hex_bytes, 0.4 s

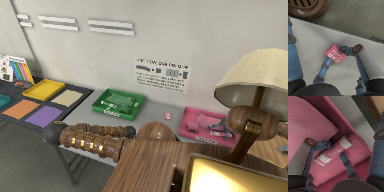R 659 1082 924, -2 100 1, -35 0 -94, 46, tips 0 -33 179, 146 0 158, 0 33 179, -146 0 157. L -93 1079 697, 0 100 0, -76 0 -65, 39, tips 0 27 181, 146 0 157, 0 -32 181, -142 0 161. Base. Camera 1908, 0 60 80, 100 1 0

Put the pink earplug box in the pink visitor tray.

7FF7FB7B0800800800C368008008008008008008008008008008008007FF7FD806800800800E138007DE7FE800800800800803810800800800800800800
